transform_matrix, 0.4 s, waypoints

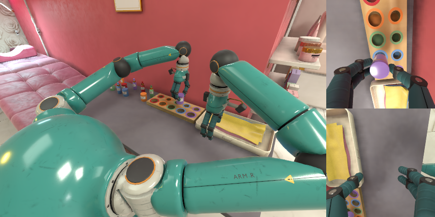R 426 -261 143, 9 -1 -100, -100 0 -9, 79, tips 0 -49 146, 12 47 146, -12 47 147. L 596 -16 115, 0 0 -100, 99 -17 0, 33, tips 0 25 145, 12 -25 146, -12 -25 147. Base. Camera -10 -379 503, 65 52 -55, 61 -79 -2
right matrix: -0.004 -0.996 0.089 0.426 -1.000 0.003 -0.008 -0.261 0.008 -0.089 -0.996 0.143; gripper: 0.079; thumb: 0.000 -0.049 0.146; index: 0.012 0.047 0.146; middle: -0.012 0.047 0.147
left matrix: 0.171 0.985 -0.002 0.596 0.985 -0.171 0.002 -0.016 0.002 -0.002 -1.000 0.115; gripper: 0.033; thumb: 0.000 0.025 0.145; index: 0.012 -0.025 0.146; middle: -0.012 -0.025 0.147
base: 0.000 0.000 0.000

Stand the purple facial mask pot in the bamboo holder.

right matrix: -0.004 -0.996 0.089 0.426 -1.000 0.003 -0.007 -0.261 0.007 -0.089 -0.996 0.143; thumb: 0.000 -0.048 0.146; index: 0.012 0.048 0.146
left matrix: 0.172 0.985 0.002 0.597 0.985 -0.172 0.000 -0.077 0.000 0.002 -1.000 0.101; gripper: 0.018; thumb: 0.000 0.016 0.143; index: 0.012 -0.019 0.145; middle: -0.012 -0.017 0.145
